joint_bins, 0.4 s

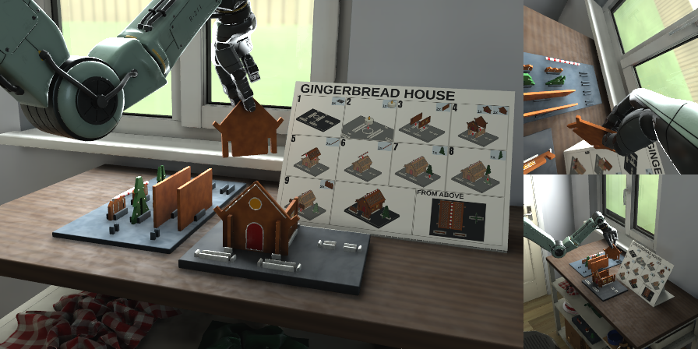R joints 20 38 93 12 -99 -56, 715 -205 232, 7 -38 -92, 84 52 -16, 1, tips 19 46 149, 31 66 151, 8 68 150, -13 52 68. Torso joints 715. Base. Camera -195 -501 351, 93 27 -26, 28 -96 2

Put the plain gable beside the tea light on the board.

138 110 152 110 135 166 0 128 128 128 128 128 128 128 128 128 128 128 128 128 128 128 128
